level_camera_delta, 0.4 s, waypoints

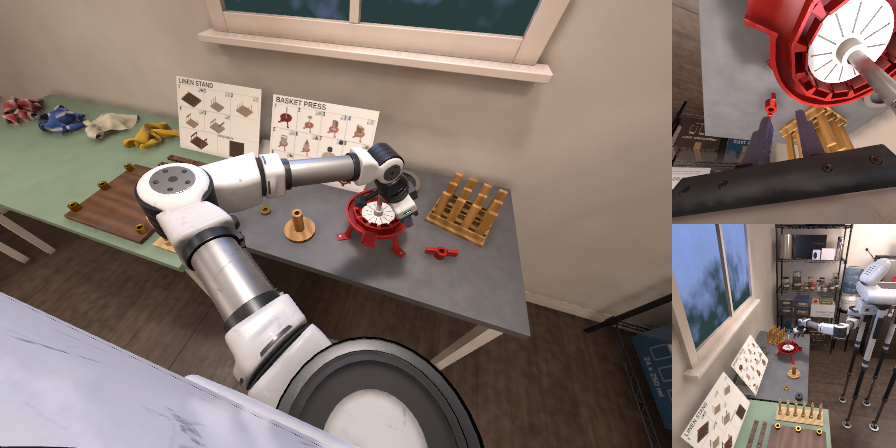R 189 515 448, 42 90 13, -29 0 96, 30. Base. Camera 692, 0 77 64, 100 0 0

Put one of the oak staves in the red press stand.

R548494499500563531500
